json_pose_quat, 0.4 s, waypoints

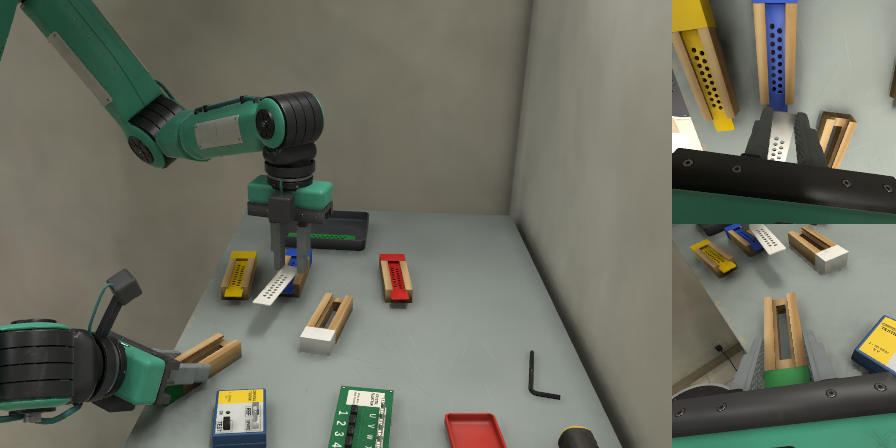R 452 -186 840, 45 76 -46, 86 -51 0, 39. L 552 34 879, 0 0 -100, 97 -23 0, 24. Camera 667 -887 1304, -5 93 -37, 100 6 2
{"right": {"position": [0.452, -0.186, 0.840], "rotation": [0.255, -0.743, -0.423, -0.451], "gripper": 0.039}, "left": {"position": [0.552, 0.034, 0.879], "rotation": [0.000, 0.784, 0.621, 0.000], "gripper": 0.024}}

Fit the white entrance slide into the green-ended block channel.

{"right": {"position": [0.451, -0.186, 0.838], "rotation": [0.256, -0.743, -0.423, -0.450], "gripper": 0.029}, "left": {"position": [0.555, -0.015, 0.861], "rotation": [0.004, 0.870, 0.494, -0.004], "gripper": 0.000}}
